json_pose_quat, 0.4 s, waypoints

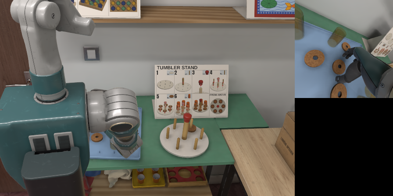R 607 -115 941, -2 -2 -100, 77 -63 -1, 74, tips 15 2 124, 24 91 126, 6 91 125, -10 41 66, -22 39 60. Base. Camera -535 -111 1867, 81 -18 -56, -19 -98 4
{"arm": {"position": [0.607, -0.115, 0.941], "rotation": [0.002, 0.904, 0.428, -0.013], "gripper": 0.074, "thumb": [0.015, 0.002, 0.124], "index": [0.024, 0.091, 0.126], "middle": [0.006, 0.091, 0.125], "ring": [-0.010, 0.041, 0.066], "little": [-0.022, 0.039, 0.060]}, "base": [0.000, 0.000, 0.000]}

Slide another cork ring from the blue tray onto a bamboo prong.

{"arm": {"position": [0.607, -0.116, 0.918], "rotation": [0.001, 0.902, 0.432, -0.014], "gripper": 0.075, "index": [0.024, 0.092, 0.126], "little": [-0.021, 0.039, 0.060]}}
